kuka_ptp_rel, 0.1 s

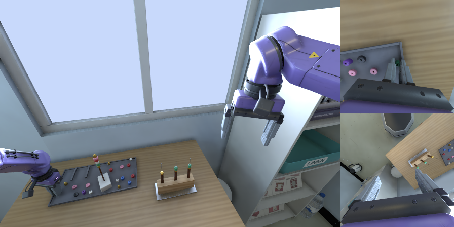R joints 140 24 69 80 90 125 -172, 478 -100 449, 0 0 -100, 0 100 0, 94. L joints 134 55 -21 75 -12 -49 -18, 387 652 25, 0 0 -100, -12 99 0, 14. Torso joints 719. Base. Camera 138 22 699, 83 21 -51, 24 -97 0

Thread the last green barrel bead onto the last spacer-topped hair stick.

L: PTP_REL {A1 0.23, A2 -0.06, A3 -0.15, A4 0.03, A5 0.05, A6 -0.14, A7 0.03}
L: GRIP(0.0)
